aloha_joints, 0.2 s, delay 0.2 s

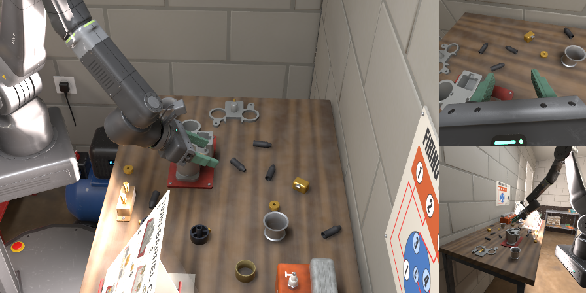R joints 55 34 98 79 40 67, 455 -335 133, 79 -3 -61, -5 -100 -1, 64. Torso joints 482. Base. Camera 117 -1260 1028, 28 69 -67, 93 -37 0
[0.952, 0.599, 1.707, 1.381, 0.693, 1.162, 0.59, 0.482, 0.000, 0.000, 0.000]

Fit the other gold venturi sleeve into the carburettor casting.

[0.920, 0.698, 1.590, 1.481, 0.333, 1.359, 0.59, 0.482, 0.000, 0.000, 0.000]
